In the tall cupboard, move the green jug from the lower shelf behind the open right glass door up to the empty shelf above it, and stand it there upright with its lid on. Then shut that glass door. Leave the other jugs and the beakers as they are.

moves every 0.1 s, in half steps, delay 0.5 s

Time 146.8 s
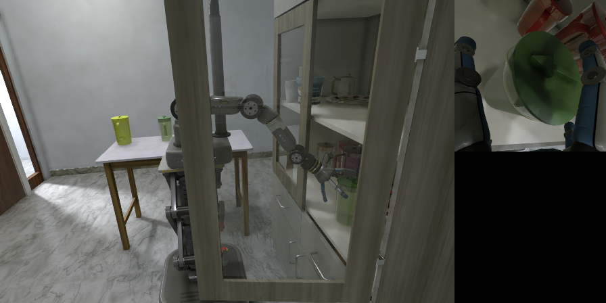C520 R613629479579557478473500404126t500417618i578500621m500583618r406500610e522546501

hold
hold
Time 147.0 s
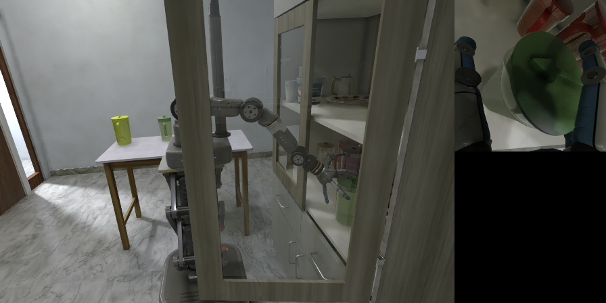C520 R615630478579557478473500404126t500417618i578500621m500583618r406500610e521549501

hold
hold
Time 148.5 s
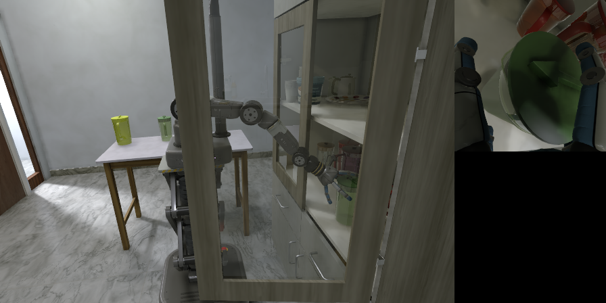C520 R616631478579557478473500404126t500419619i573500623m500575621r413500615e521552501

Rt500517503i489500502m500489502
Rt500513502m500489502r506500502
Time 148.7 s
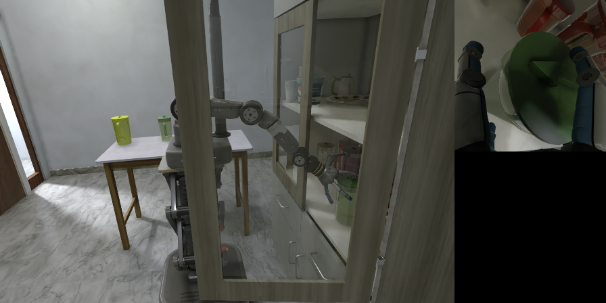C520 R616631478579557478473500404126t500427624i567500625m500570623r418500618e521552501

Rt500517501m500489501
Rt500517501
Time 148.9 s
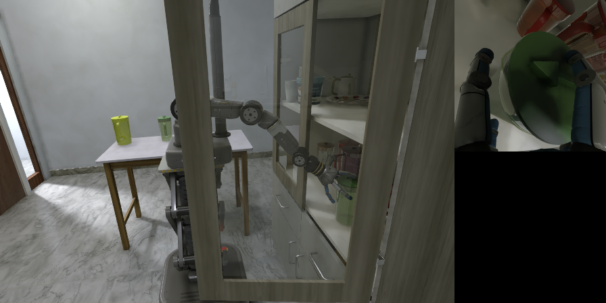C520 R616630478579557478473500404114t500437627i562500626m500564625r424500621e521552501

R498496499t500517501r504500501
R496484499t500517500r503500501
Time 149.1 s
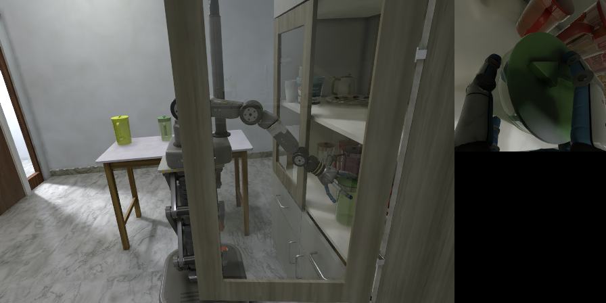C520 R616630478579557478473500404102t500444629i561500627m500559626r426500622e521552501

R494472498i491500502r502500501
R488462499t500517500i493500501m500486502r501500501
R478460498500502500500
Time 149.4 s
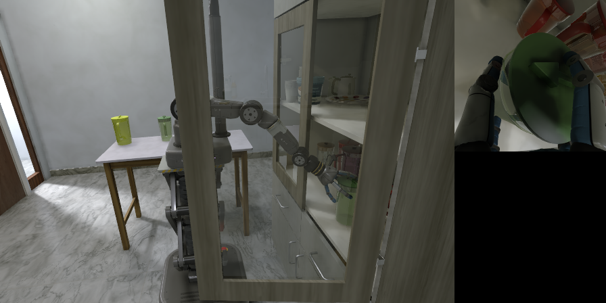C520 R616630478579557478473500404096t500449631i561500627m500558627r428500623e521552501

R464464494
R452468493500502500500
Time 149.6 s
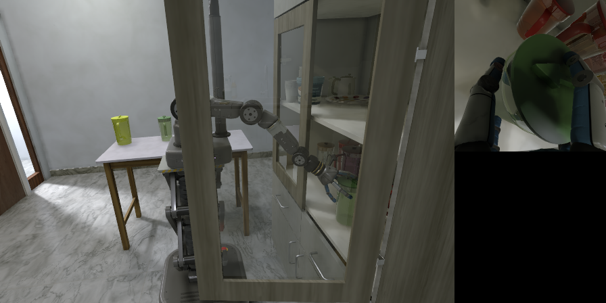C520 R616630478579557478473500404096t500450631i560500627m500559626r428500623e521552501

R442468492500504500500
R434466490500504500500
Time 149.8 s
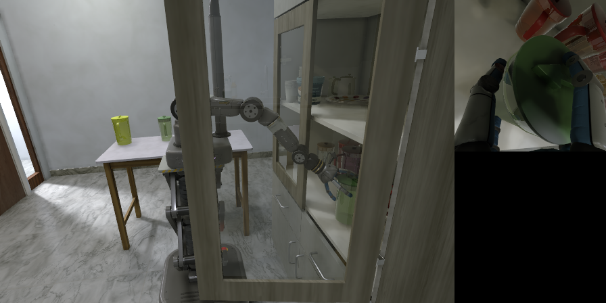C520 R616627478579557478473500404096t500452631i560500627m500561626r428500623e521549501

R427464488498504499500
R420460488498504499500
